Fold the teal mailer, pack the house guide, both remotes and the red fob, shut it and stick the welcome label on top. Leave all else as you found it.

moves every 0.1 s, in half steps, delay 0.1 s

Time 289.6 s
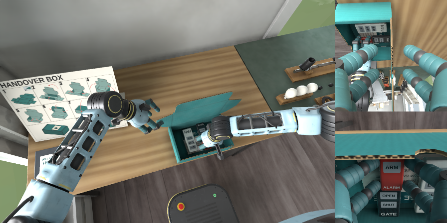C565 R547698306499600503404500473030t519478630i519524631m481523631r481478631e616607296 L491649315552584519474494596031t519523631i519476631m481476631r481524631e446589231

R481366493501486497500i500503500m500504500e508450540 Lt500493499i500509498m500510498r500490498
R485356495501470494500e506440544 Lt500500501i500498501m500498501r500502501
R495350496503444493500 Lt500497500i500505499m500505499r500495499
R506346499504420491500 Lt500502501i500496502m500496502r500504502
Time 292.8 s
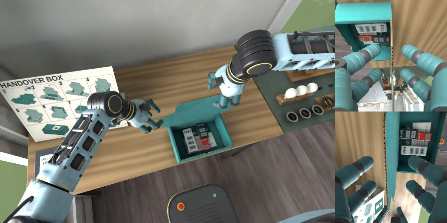C565 R542623325495598517527517405042t519471631i519529631m481529631r481471631e621568314 L491649315551584519474494596025t519521631i519479631m481479631r481521631e446589231

R498568520t500512499i500489500m500488500r500512500
R498570520503498501500t500505500m500494500r500506500
R499552514t500503499i500496499m500496499r500504499
Rt500506498i500490497m500490497r500509497
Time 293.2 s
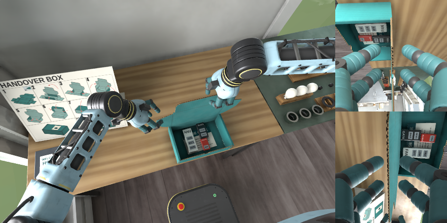C565 R541632328495598517527517405017t519484631i519518631m481517631r481483631e620571313 L491649315551584519474494596025t519521631i519479631m481479631r481521631e446589231

Rt500501500i500498500m500499500r500501500
R503502498t500499501
Rm500503501
Ri500502501
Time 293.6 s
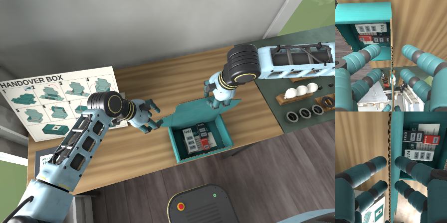C565 R541635329495598518528518406011t519486631i519513630m481513631r481486631e620573313 L491649315551584519474494596025t519521631i519479631m481479631r481521631e446589231

Rt500505500i500496500m500495500r500505500
Rm500495500r500505500
Rt500505500i500495500m500495500r500505500
Rt500505500i500496500m500495500r500505500
